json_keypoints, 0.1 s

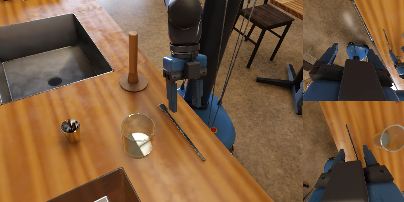R 649 -55 1021, 38 21 -90, 59 -81 6, 58. L 684 215 1152, 0 0 -100, 0 -100 0, 94. Camera 1092 -48 1478, -68 -14 -72, -26 96 6
{"right": {"points": [603.3, -79.7, 1129.6, 625.6, -23.3, 1019.0, 671.6, -86.0, 1023.7]}, "left": {"points": [683.8, 215.2, 1271.6, 683.8, 158.3, 1151.6, 683.9, 272.3, 1151.7]}}

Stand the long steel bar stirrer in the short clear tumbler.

{"right": {"points": [632.8, -59.1, 1099.0, 641.2, -5.4, 985.1, 692.0, -64.3, 987.7]}, "left": {"points": [683.1, 215.3, 1272.0, 683.1, 158.4, 1152.0, 683.2, 272.4, 1152.0]}}
